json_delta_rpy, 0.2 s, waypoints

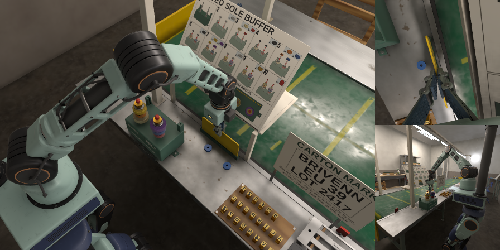R 564 -136 104, 11 0 -99, 99 2 11, 3. Base. Camera 36 -508 1060, 40 41 -82, 72 -70 0

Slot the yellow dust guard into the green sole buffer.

{"arm": {"position": {"x": 0.0, "y": 0.0, "z": 9.5}, "rotation": {"roll": 0.0, "pitch": -0.4, "yaw": 0.1}, "grip": 0.00}, "base": {"forward": -0.1, "left": 0.1, "turn_left": 0.0}}
